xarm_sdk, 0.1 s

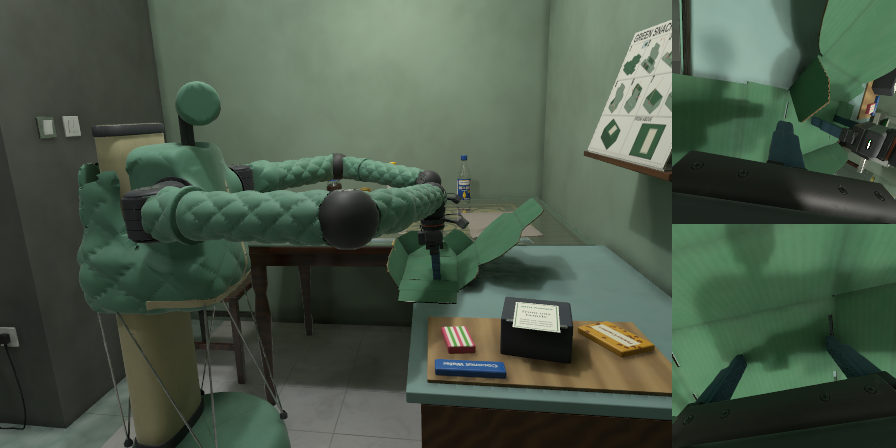R 758 72 15, 7 0 -100, 0 -100 0, 110. L 769 275 58, 17 -63 -76, -7 -78 62, 0. Base. Camera 754 -1243 463, -21 95 -23, 98 20 -6
right.set_servo_cartesian([757.7, 71.7, 15.3, -180.0, -3.9, -0.2])
right.set_gripper_position(847)
left.set_servo_cartesian([768.8, 275.1, 57.6, 140.6, -10.2, 3.0])
left.set_gripper_position(0)
base.move(0.0, 0.0, 0.0)

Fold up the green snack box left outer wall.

right.set_servo_cartesian([756.8, 71.2, 6.1, -179.9, -3.9, 0.2])
right.set_gripper_position(850)
left.set_servo_cartesian([746.3, 282.6, 55.5, 146.9, -17.0, 4.1])
base.move(0.1, -0.1, 0.0)
